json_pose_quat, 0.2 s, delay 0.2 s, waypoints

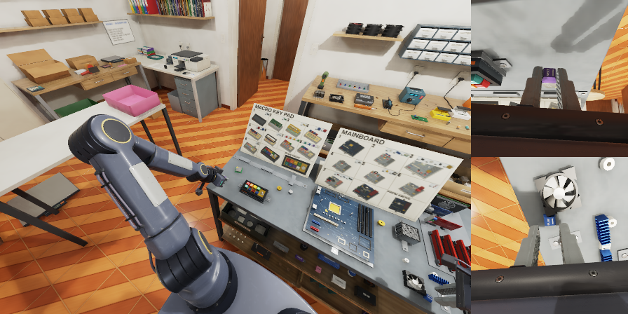R 387 -486 56, 1 0 -100, 97 -22 1, 24. L 433 335 41, 60 -15 -78, 24 97 0, 17. Base. Camera 42 41 695, 60 35 -71, 50 -86 0
{"right": {"position": [0.387, -0.486, 0.056], "rotation": [0.002, 0.782, 0.623, 0.003], "gripper": 0.024}, "left": {"position": [0.433, 0.335, 0.041], "rotation": [0.327, 0.115, 0.937, -0.039], "gripper": 0.017}, "base": [0.000, 0.000, 0.000]}

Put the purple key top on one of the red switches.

{"right": {"position": [0.387, -0.486, 0.055], "rotation": [0.002, 0.782, 0.623, 0.004]}, "left": {"position": [0.434, 0.335, 0.041], "rotation": [0.209, 0.119, 0.970, -0.026], "gripper": 0.000}, "base": [0.001, -0.001, 0.000]}
